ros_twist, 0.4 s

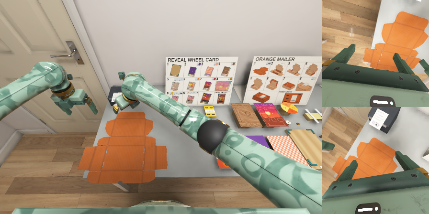R 527 163 195, 34 36 -87, 72 -69 0, 110. L 484 359 194, 0 -3 -100, 2 -100 3, 110. Base. Head 0 51. Camera 125 0 671, 63 0 -78, 0 -100 0

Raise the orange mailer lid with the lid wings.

right_twist: {linear: {x: 0.000, y: 0.001, z: -0.086}, angular: {x: 0.00, y: 0.00, z: 0.00}}
right_gripper: {position: 0.110}
left_twist: {linear: {x: 0.000, y: 0.001, z: -0.085}, angular: {x: 0.00, y: 0.00, z: 0.00}}
left_gripper: {position: 0.110}
cmd_vel: {linear: {x: 0.000, y: 0.000}, angular: {z: 0.000}}
head: {pan: 0.00, tilt: 0.00}
